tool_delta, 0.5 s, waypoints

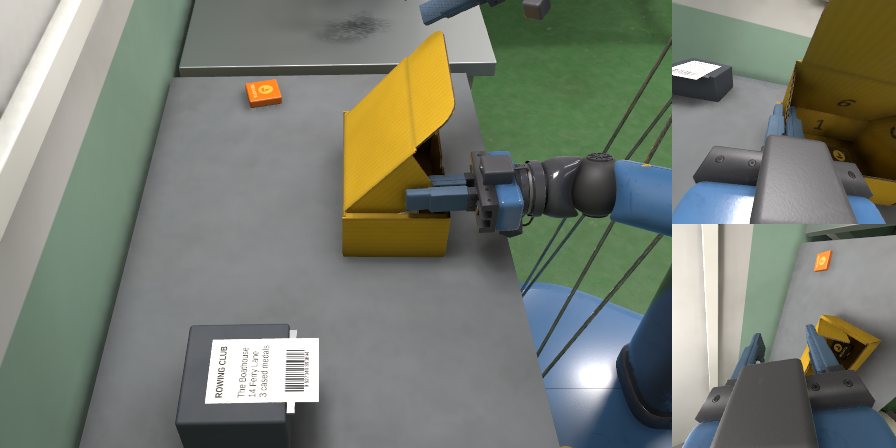R 104 446 816, -87 50 6, 47 76 45, 60. L 93 599 618, -100 5 -1, -1 -2 100, 6. Base. Camera 1504, -1 73 69, 100 1 0

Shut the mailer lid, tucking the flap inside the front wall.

R400445501477488552500 L500500500500500500494 B500500500
